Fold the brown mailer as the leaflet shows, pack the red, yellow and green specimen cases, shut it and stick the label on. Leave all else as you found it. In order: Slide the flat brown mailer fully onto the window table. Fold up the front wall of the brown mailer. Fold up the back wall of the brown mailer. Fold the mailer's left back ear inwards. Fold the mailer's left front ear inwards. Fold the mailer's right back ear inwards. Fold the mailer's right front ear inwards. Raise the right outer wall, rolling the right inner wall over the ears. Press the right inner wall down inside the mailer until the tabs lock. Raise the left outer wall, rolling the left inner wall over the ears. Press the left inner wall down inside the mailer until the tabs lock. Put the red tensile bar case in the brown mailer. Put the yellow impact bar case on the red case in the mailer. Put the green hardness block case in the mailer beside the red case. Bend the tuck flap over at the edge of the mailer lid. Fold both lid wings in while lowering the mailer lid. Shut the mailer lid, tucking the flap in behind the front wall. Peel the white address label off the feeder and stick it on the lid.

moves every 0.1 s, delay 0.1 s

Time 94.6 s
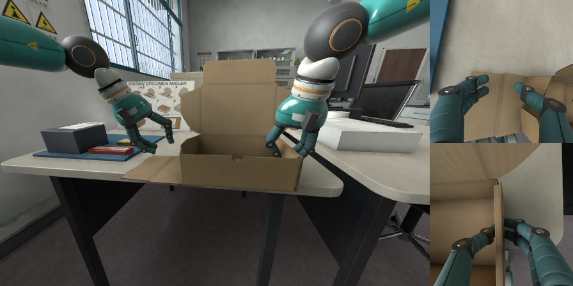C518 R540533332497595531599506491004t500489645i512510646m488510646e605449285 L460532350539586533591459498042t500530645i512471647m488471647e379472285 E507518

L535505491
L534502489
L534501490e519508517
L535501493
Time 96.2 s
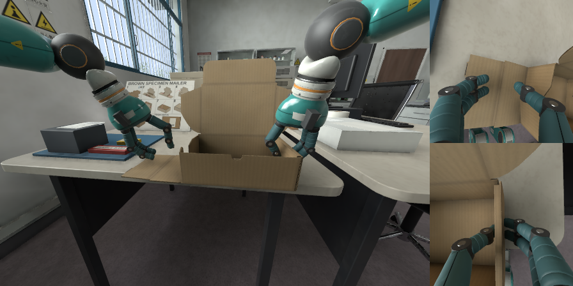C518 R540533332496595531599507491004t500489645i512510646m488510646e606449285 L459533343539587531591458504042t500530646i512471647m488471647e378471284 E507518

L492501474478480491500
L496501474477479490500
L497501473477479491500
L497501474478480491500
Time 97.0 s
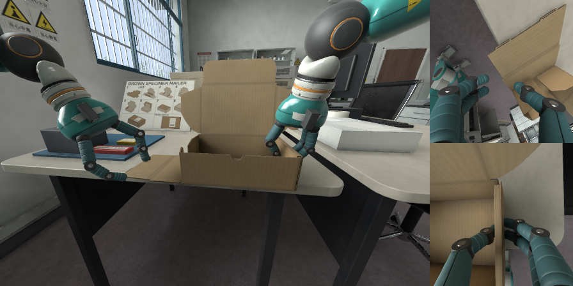C518 R540533332496595531599507491004t500489645i512510646m488510646e606449285 L455534318555584501550467580042t500530646i512471647m488471647e370464272 E507518

L496502473478480491500
L498502475479480491500
L509502480482484492500
L521503487487489494500
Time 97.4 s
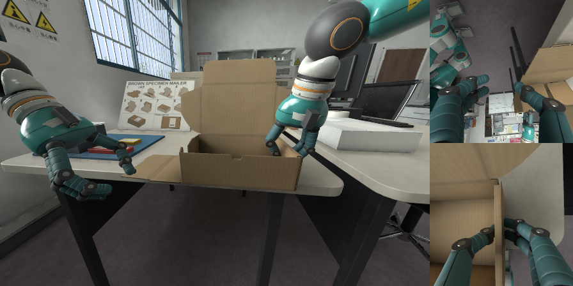C518 R540533332496595531599507491004t500489645i512510646m488510646e606449285 L455535307566574493519492598042t500530646i512471647m488471647e367459265 E507518

R500500500 L528503500493494497500
L530502514e510520524
Re499496500 L525501525
L519500529
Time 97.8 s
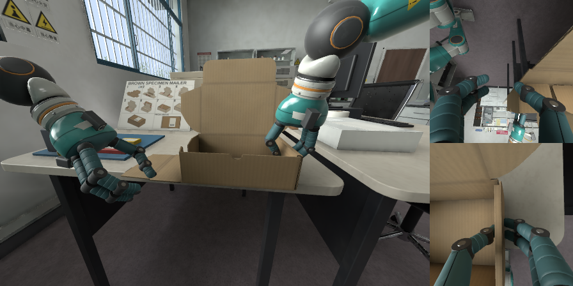C518 R540533332496595531599507491004t500489645i512510646m488510646e606448285 L467535309570571492511500599042t500530646i512471647m488471647e369465270 E507518

L522500524500500500500
L530501516
L535499507
L536500499
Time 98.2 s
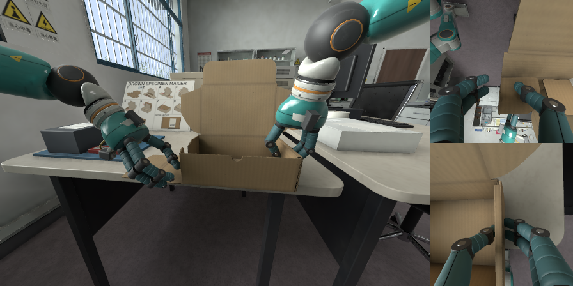C518 R540533332496595531599507491004t500489645i512510646m488510646e605448285 L478536318570571492512500599042t500530646i512471647m488471647e376474281 E507518

L536500492t500500499
L533500489
L521499492
L504499498
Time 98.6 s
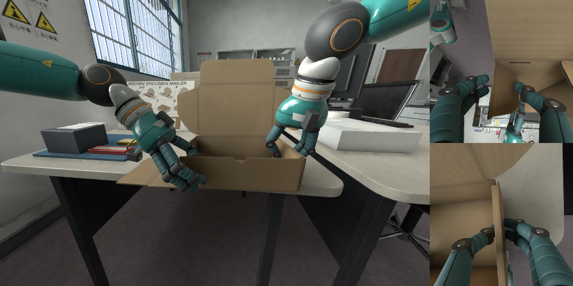C518 R540533332496595531599507491004t500490645i512510646m488511646e605448285 L493536315570571492511500599042t500530645i512471647m488471647e384478290 E507518

L484498506
L467496512t500499500
L460494512
L459493510
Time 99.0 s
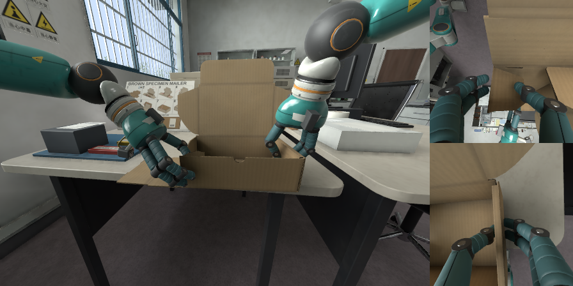C518 R540533332496595531599507491004t500490645i512510646m488510646e605448285 L484535318570571492511500599042t500530645i512471647m488471647e381477287 E507518

L456492508
L456491505
L472494502
L491498500
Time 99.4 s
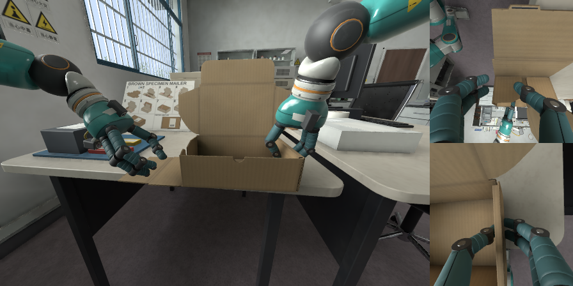C518 R540533332496595531599507491004t500490645i512510646m488510646e606448285 L465531321570571492511500599042t500530645i512471647m488471647e373470277 E507518

hold
hold
Rt500519490i500486493m500485493 L490501489500490493500
Rt500507497i500495498m500495498 L481502479501481487500
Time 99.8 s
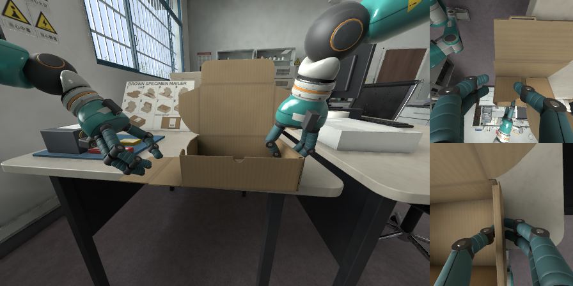C518 R540533332496595531599507491004t500490645i512510646m488510646e605448285 L465531320572570493510500600042t500530645i512471647m488471647e372469275 E507518

Rt500499500i500501500m500501500 L480502480501482488500
Rt500498500i500502500m500502500 L486502485501486490500
Rt500497500i500503500m500503500 L490503488501488491500
Rt500497500i500504500m500504500 L492504488501488492500
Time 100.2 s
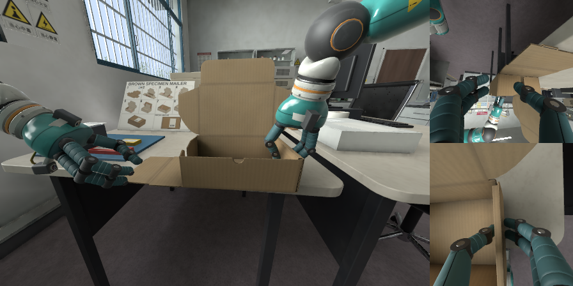C518 R540533332496595531599507491009t500487646i512512646m488513646e605448285 L458531312582556514484499599042t500530645i512471647m488471647e365460261 E507518

Rt500487500i500512500m500512500 L495506488502489491500e497496489
Rt500484500i500515500m500515500 L498508488503490491500e495507487
L499509489503490491500e493516484
R500492500e500501500 L499514488503489490500e491530478
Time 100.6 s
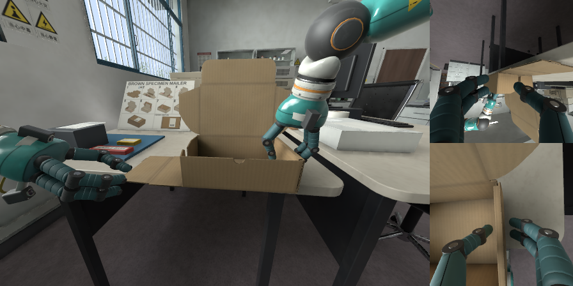C518 R540533332496595531599507491033t500474646i512524646m488524647e606448285 L456533307585544529468499595042t500530645i512471647m488471647e364458255 E507518

R500474500e502487494 L499522489504489490500
R498464499500499502500e505479490 L500531491503491492500
R493462498499497507500i500501500 L500536495502495496500
R484467498498496509500 L501530498501499499500
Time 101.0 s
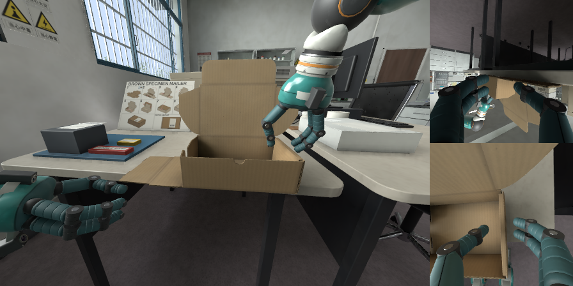C518 R539521332493595531599510492042t500470646i512528646m488529646e607444283 L456544304585531543455500589042t500530645i512471647m488471647e361477243 E507518

R471478496498495508500 L501515500
R464492495500497499500 L500504500
R467504496502502485500 L500500500
R475516499504505479500e442491531
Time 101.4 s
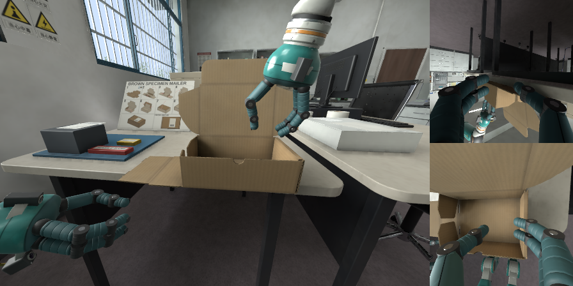C518 R527514329489595529599513497042t500470646i512529646m488529646e604440284 L456550304585531543455500589042t500530645i512471647m488471647e361485242 E507518

R484528502503504484500e452502524
R492536504502502491500e469514517
R498537504501501496500
R500533504
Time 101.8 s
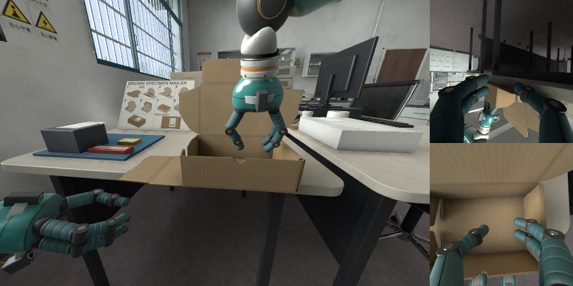C518 R521527330511594533599492492042t500470646i512529646m488529646e583441295 L456549304585531543455500589042t500530645i512471647m488471647e361485242 E507518

R500527503
R501523502
R500521502
R500516501
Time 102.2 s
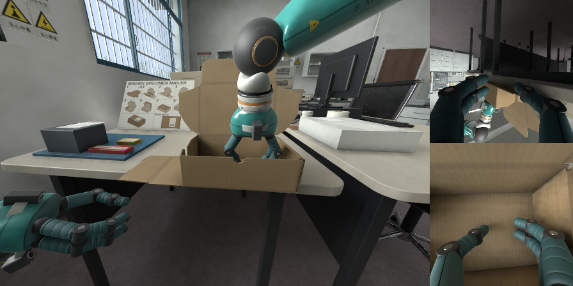C518 R521538332511594533599492491042t500470645i512529646m488529646e581449298 L456549304585531543455500589042t500530645i512471647m488471647e361485242 E507518

R502512500
R503512500
Rt500496502m500499501
Rt500495502
Rt500494502
Rt500494502m500498501
Rt500493503 L500500502
Rt500493503 L500500503
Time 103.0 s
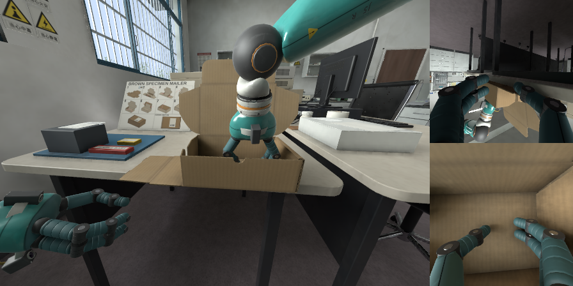C518 R520539332510594534599493492040t500473644i512529646m488530646e581450299 L456549304585531543455500589042t500530645i512471647m488471647e361485242 E507518

Rt500492503
Rt500492503m500498501
Rt500491503
L500500502
Rt500490503m500498501 L501500512
